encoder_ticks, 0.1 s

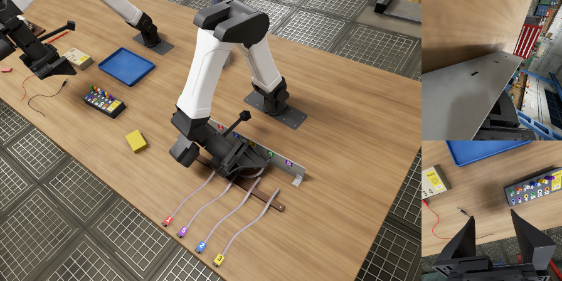R joints 0 29 69 86 89 1, 398 -294 980, -7 2 -100, 2 100 2, 75. L joints 8 18 128 57 147 26, 256 406 892, -10 86 -50, -4 50 86, 6. Camera 581 661 1584, -34 -48 -80, -68 72 -14
2051,2380,2830,3028,3058,2062,75,2136,2257,3503,2698,3718,2345,6

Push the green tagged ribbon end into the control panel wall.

2051,2380,2830,3028,3058,2062,75,2136,2248,3512,2696,3717,2345,0
